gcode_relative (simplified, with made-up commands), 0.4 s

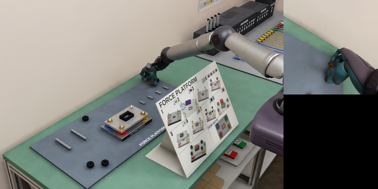R 809 -167 5, 2 -1 -100, 98 -18 2, 20, tips 16 23 106, 17 71 108, 6 44 74, -10 40 66, -22 40 59. Base. Camera -166 1122 951, 53 -66 -53, -78 -62 1

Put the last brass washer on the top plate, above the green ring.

G91 G1 X0.0 Y0.0 Z0.0 A0.0 B0.0 C0.0 S12.2
M100 (thumb) 1.0 5.0 -0.2
M100 (index) 1.2 -5.2 -0.3
